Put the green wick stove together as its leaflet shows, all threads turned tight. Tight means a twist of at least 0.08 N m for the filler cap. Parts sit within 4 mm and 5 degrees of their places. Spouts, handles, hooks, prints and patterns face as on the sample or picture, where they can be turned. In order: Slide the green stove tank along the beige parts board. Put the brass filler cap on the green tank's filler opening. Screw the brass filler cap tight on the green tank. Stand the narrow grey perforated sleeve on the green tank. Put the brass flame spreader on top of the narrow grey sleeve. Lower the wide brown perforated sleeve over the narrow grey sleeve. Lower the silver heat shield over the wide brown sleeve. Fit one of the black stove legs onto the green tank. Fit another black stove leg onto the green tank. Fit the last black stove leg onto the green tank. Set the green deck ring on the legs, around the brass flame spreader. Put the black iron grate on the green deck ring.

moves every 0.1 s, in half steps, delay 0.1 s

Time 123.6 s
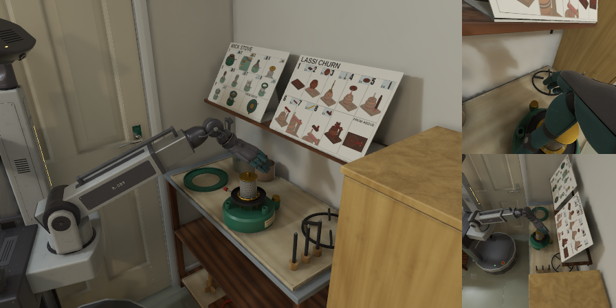C526 R518657549519589541590501457093t515478617i521615612m504616616r488615614l472610592e460621529

R529560576508492494500t500502500
R525566572508492494500t500504501
R521572566508492494500t500502501i500498501m500499500
R519578564508494494500t500506502i500496502m500498501
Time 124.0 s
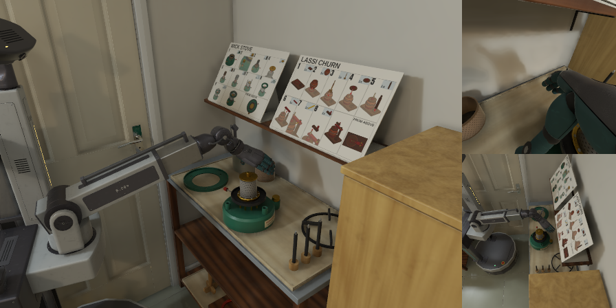C526 R524670566519587546593499463093t515480617i521612614m504613618r488614614l472609593e466633540

R517580560510496492500t500501501i501500500m500501500
R515582560510496492500i500502499m500501500
R513578558510496492500
R511570560512496492500
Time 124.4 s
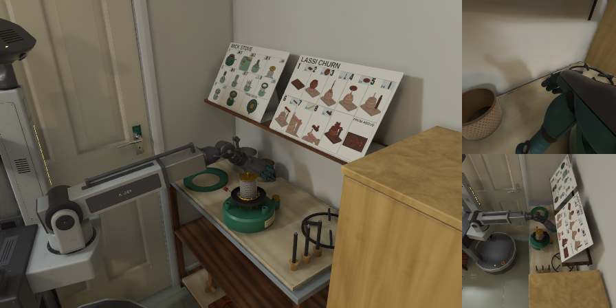C526 R528687580521582553594497467093t515483618i521611615m504613619r488614614l472609593e468650548

R511552558512496492500
R511526554510494494500
R511496552508492498500
R513468550506490502500
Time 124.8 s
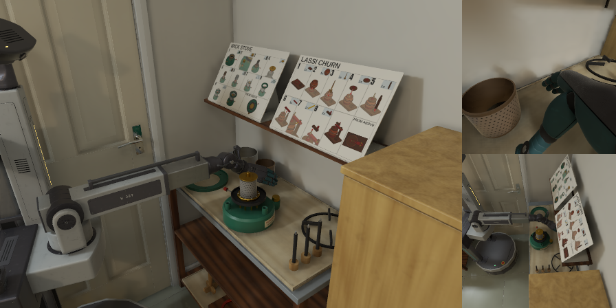C526 R530698592524577559595494469093t515482618i521612614m504613619r488614614l472609593e470662556

R513446548504490504500
R513434546504488504500
R511438540502488504500
R510452534502490506500
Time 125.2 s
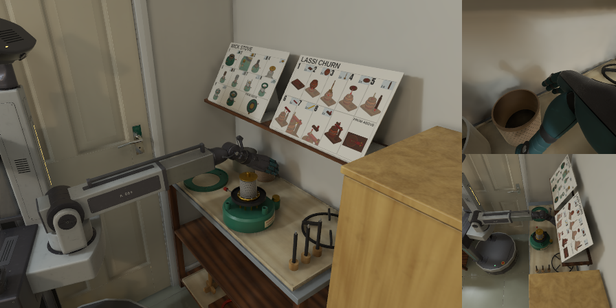C526 R532688605517575564597497477093t515482618i521612614m504613619r488614614l472609593e475654563

R508472528502494504500
R508498520502496502500
R506508512
hold
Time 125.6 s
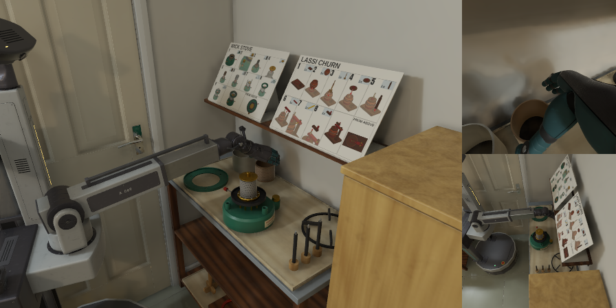C526 R534682611511575565598500482093t515482618i521612614m504613619r488614614l472609593e479648567

hold
hold
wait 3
R502500496
hold
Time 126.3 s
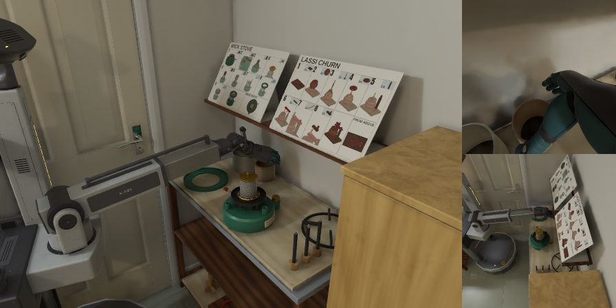C526 R534682612511575565598500483093t515482618i521612614m504613619r488614614l472609593e480648568

hold
hold
R500516504
R500532508
R502536510500500502500
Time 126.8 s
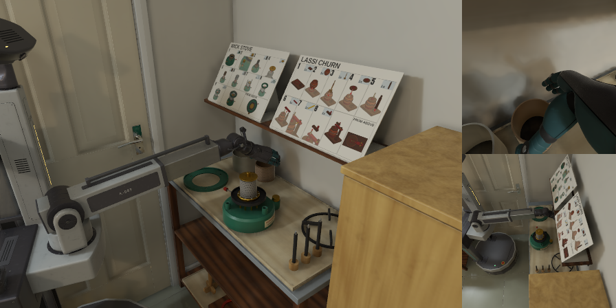C526 R534684612511575565598500483093t515482618i521612614m504613619r488614614l472609593e480649568

R502534508
R502532506
R502526506
R502514502
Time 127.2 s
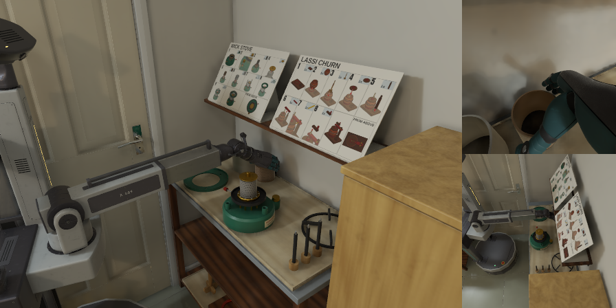C526 R534691614511575565598501483093t515482618i521612614m504613619r488614614l472609593e480656570

R502504500
hold
hold
Rt500502500i500498501m500497501r500499501l500499501
Rt500505502i500495503m500494503r500496503l500496503
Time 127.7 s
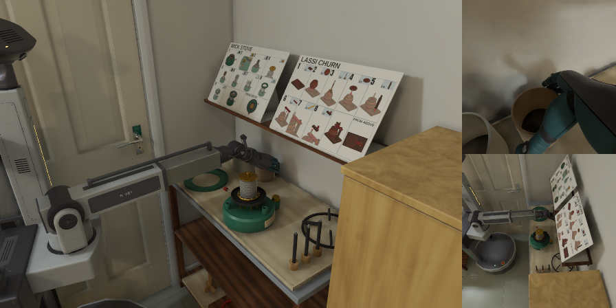C526 R534693615511575565598501483093t515482618i521612614m504613619r488614615l472609593e480657570

Rt500509504i500492505m500491504r500492505l500493505
Rt500510504i500490505m500490503r500490504l500492506
Rt500508502i500493503m500491502
Ri500501500m500497501r500494500l500496502
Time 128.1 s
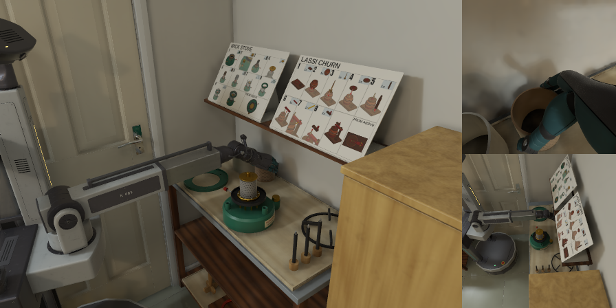C526 R534693615511575565598501483093t515491622i521603619m504603623r488604620l472601598e480657570

Rt500494498i500501500r500495500l500497502
Rt501502500i500496501m500498500r500495500l500496502
Rt501512502i500490503m500495500
Rt500508502i500494502m500497500
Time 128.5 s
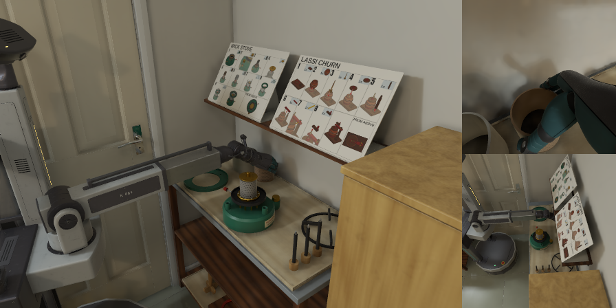C526 R534693615511575565598501483093t515491621i521602619m504600623r488598620l472597601e480657570

Rt500510502i499493502m500494500r500498500l500498501
Rt500511502i499492502r500496500l500497501
Rt500513502i499491502m500494500l500497501
Rt500515502i499491502
Rt500517502r500499500
Rt500518502m500494500r500498500
Rt500519502i500491502
Rt500521502
R502492498t499522502i499490502m500493500r500497500
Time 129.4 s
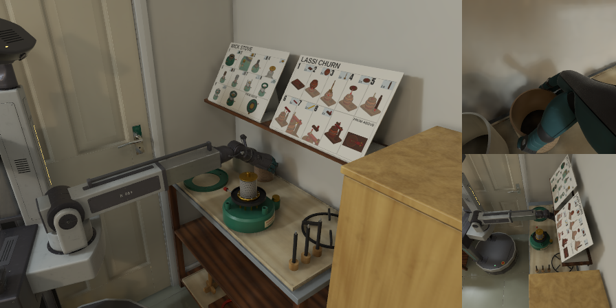C526 R534693615511575565598501483091t515492622i522599620m504597623r488594619l472592603e480657570

R502484498t499523502i499489502
R502480498
R500484498
R500490498t501523502r500496501
